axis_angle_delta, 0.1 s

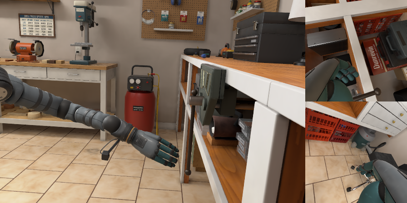R 464 12 796, 0 0 -100, 100 0 0, 96, tips 15 -12 123, 21 106 124, 4 106 125, -13 107 122, -28 104 102. L 396 621 697, 19 84 -52, -98 20 -3, 55, tips 15 -12 125, 21 -82 126, 4 -82 125, -12 -83 122, -27 -85 109. Camera 951 44 1062, -73 66 -20, 66 75 5

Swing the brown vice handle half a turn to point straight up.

right position: 0.0 0.0 0.0; rotation: 0.79 -0.61 0.01 0.1
left position: 0.4 1.4 -0.6; rotation: 0.97 -0.15 -0.17 8.7; thumb: 0.0 0.0 0.0; index: 0.0 -0.1 0.0; middle: 0.0 0.0 0.0; ring: 0.0 0.0 0.0; little: 0.0 0.0 0.0
